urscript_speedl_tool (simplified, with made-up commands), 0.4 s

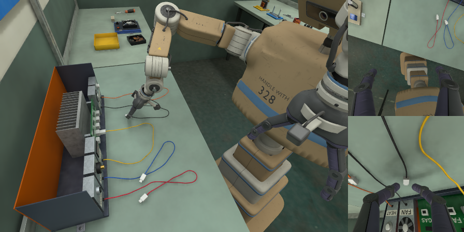R -176 611 615, -51 85 14, -26 1 -97, 26, tips 0 -22 146, 0 21 147. L 217 293 182, 0 100 0, -59 0 81, 126, tips 0 75 146, 0 -74 147. Base. Camera 646, 3 71 70, 100 -4 0

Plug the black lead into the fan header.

right: speedl(in_tool([0.010, 0.001, 0.042, 0.00, 0.00, 0.00]), a=5)
right: rq_move(223)
right: set_thumb([0.000, 0.012, 0.001])
right: set_index([0.000, -0.011, -0.001])
left: speedl(in_tool([0.000, 0.000, 0.000, 0.00, 0.00, 0.00]), a=5)
left: rq_move(0)
left: set_thumb([0.000, 0.000, 0.000])
left: set_index([0.000, 0.000, 0.000])
set_base([0.000, 0.000, 0.000])
